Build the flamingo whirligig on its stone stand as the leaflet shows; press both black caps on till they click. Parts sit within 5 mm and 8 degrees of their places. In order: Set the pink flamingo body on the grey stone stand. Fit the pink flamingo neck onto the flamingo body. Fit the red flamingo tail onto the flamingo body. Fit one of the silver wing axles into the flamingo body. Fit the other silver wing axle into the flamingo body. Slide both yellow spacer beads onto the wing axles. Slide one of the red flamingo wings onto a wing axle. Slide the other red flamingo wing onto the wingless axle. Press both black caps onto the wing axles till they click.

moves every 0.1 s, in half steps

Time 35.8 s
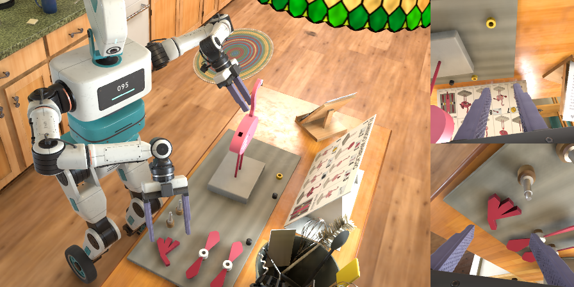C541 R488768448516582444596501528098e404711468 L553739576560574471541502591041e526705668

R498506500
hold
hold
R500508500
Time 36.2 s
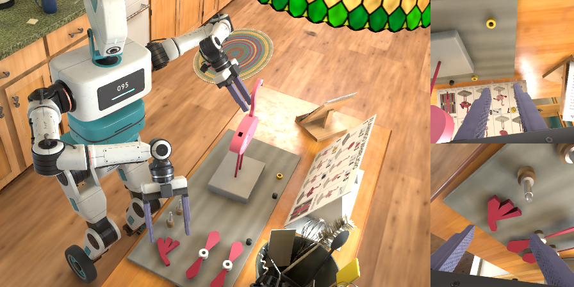C541 R488769448516582445596500528098e403711468 L553739577560574471541502591041e526705668

R500516500
R500530500
R500538500
R500542500
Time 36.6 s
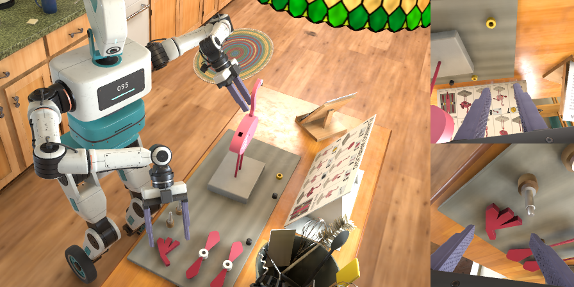C541 R488776448516582445596500528098e404714468 L553739576560574471541502591041e526705668

R500536500
R500528500
R500516500
hold
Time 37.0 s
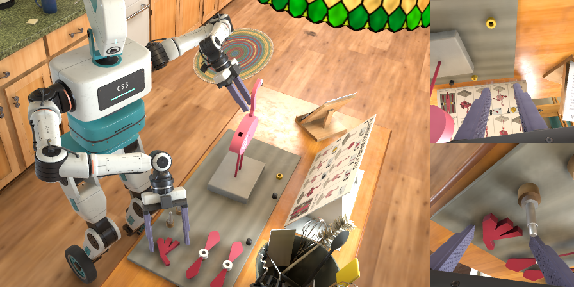C541 R488781448516582445596500528098e404717468 L553739576560574471541502591041e526705668

R500502500
R500500500502500502460
R500500500502500502460
R500500500500500500460
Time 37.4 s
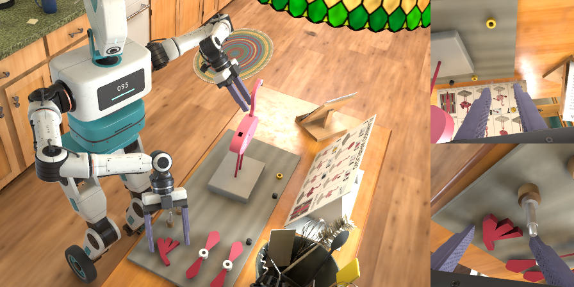C541 R488781448515582445596501528098e404717468 L553739576560574471541502591041e526705668

R500500500
hold
R500500500500500500460
R500500500500500500490
R500500500500500500490
R500500500500500500490
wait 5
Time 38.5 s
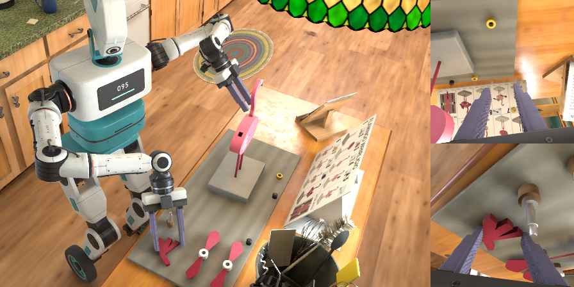C541 R488781448516582445596500528067e404717468 L553739576560574471541502591041e526705668

R500492500
R500478500
R502456502502502498500
R505434507504506496500
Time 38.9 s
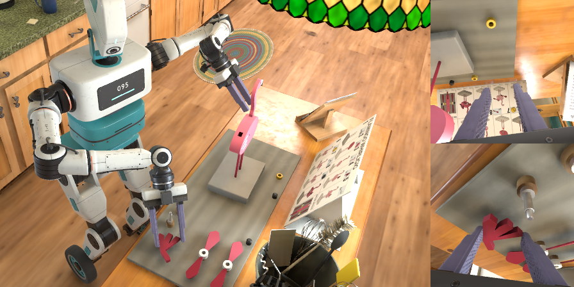C541 R488774448516582446596499527067e404715468 L553739576560574471541502591041e526705668

R512418519516520488500
R520410533525534477500
R526418537531540473500
R526430539533542472500
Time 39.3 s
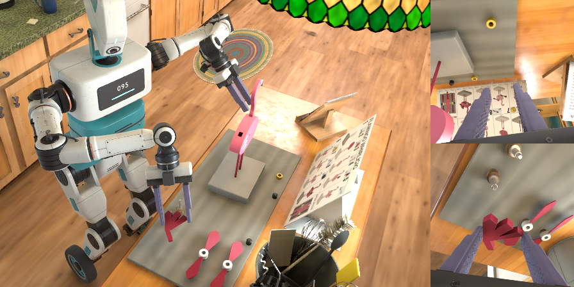C541 R492756455518589458598480500067e407708470 L553739577560574471541502591041e526705668

R528438539534544470500
R529440542534544470500
R531440544534544470500
R533440544534542470500
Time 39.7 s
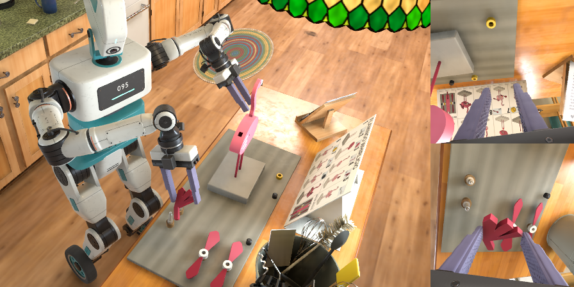C541 R499743464528593474585464461067e409705472 L553739576560574471541502591041e526705668

R535440544534542470500
R535440544534544470500
R535442544534544470500
R537442547534542470500
